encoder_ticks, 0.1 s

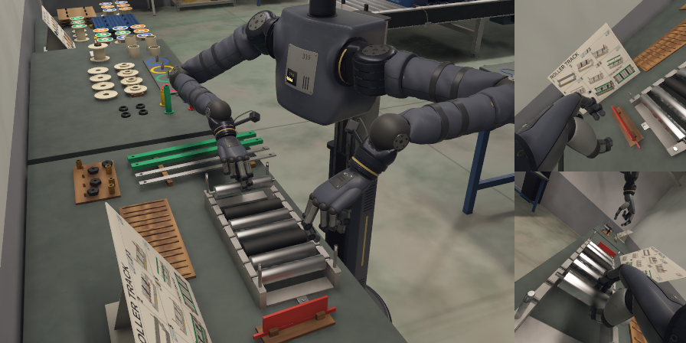R joints 47 45 -83 131 41 -38 13, 330 17 93, 7 28 -96, 24 92 29, 32, tips 14 22 125, 24 69 125, 6 69 126, -10 43 56, -22 42 51. L joints 80 103 -81 116 94 -51 -3, 420 459 231, 0 0 -100, -97 26 0, 41, tips 16 -19 124, 24 -75 125, 7 -75 126, -10 -40 66, -22 -39 60. Torso joints 771. Base. Camera 1006 1072 830, -49 -72 -49, -82 57 -2
2582,2561,1108,3537,2517,1615,2198,32,14,22,125,24,69,125,6,69,126,-10,43,56,-22,42,51,2955,3219,1132,3365,3113,1462,2018,41,16,-19,124,24,-75,125,7,-75,126,-10,-40,66,-22,-39,60,771,0,0,2048

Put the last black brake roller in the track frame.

2555,2557,1098,3515,2499,1641,2189,17,16,34,123,23,64,124,6,63,123,-11,43,55,-21,41,51,2955,3219,1132,3365,3113,1462,2018,41,15,-19,124,24,-75,125,7,-75,126,-10,-40,66,-21,-39,60,771,0,0,2048
